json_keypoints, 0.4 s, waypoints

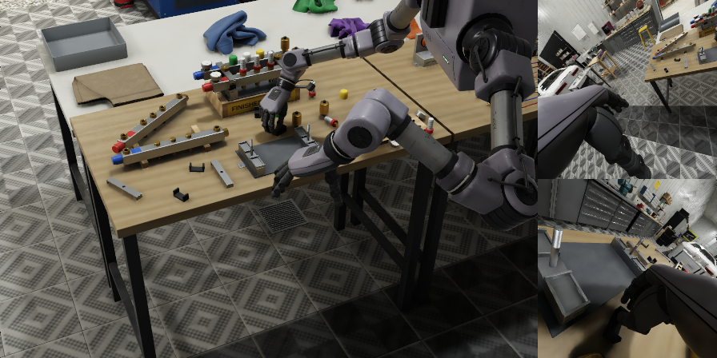R 404 -474 25, 5 4 -100, 76 64 6, 12, tips 15 34 124, 22 63 125, 5 60 125, -11 41 66, -27 38 59. L 480 400 458, 0 0 -100, -82 57 0, 96, tips 15 12 123, 26 -105 124, 5 -106 125, -16 -106 122, -40 -102 103. Base. Camera 730 1461 1335, -12 -78 -61, -99 16 -1
{"right": {"points": [397.5, -478.6, 145.1, 391.2, -484.2, 24.3, 415.9, -463.4, 26.3], "thumb": [15.3, 34.1, 123.9], "index": [21.9, 63.0, 125.0], "middle": [5.0, 60.0, 125.0], "ring": [-11.4, 40.6, 65.7], "little": [-27.1, 37.8, 59.4]}, "left": {"points": [480.2, 400.2, 578.0, 432.5, 433.1, 458.0, 527.5, 366.6, 458.0], "thumb": [15.0, 12.0, 123.1], "index": [25.9, -105.4, 124.4], "middle": [5.0, -106.2, 125.3], "ring": [-16.1, -106.3, 121.7], "little": [-39.7, -102.0, 103.2]}, "base": [0.0, 0.0, 0.000]}

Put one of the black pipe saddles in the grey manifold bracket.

{"right": {"points": [397.0, -477.2, 142.5, 395.0, -481.0, 22.1, 411.7, -466.9, 23.4], "thumb": [15.3, 38.0, 123.9], "index": [21.2, 55.6, 125.4], "middle": [5.0, 52.7, 125.3], "ring": [-11.1, 39.6, 66.1], "little": [-26.8, 37.8, 59.7]}, "left": {"points": [480.3, 400.2, 578.1, 432.6, 433.1, 458.0, 527.6, 366.6, 458.1], "thumb": [15.0, 11.9, 123.1]}, "base": [0.1, 0.0, 0.000]}
